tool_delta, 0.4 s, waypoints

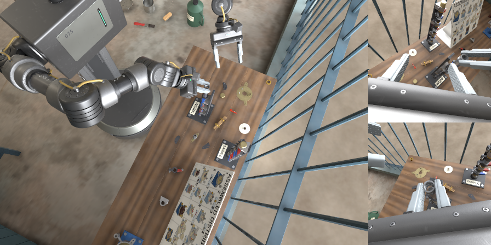R 86 932 391, 76 65 4, 5 0 -100, 22. L 173 883 476, 19 64 -74, -97 -1 -25, 80. Base. Camera 2016, 0 97 25, 100 0 0

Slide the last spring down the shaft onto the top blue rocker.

R468501526500500500494 L500500500 B500500500
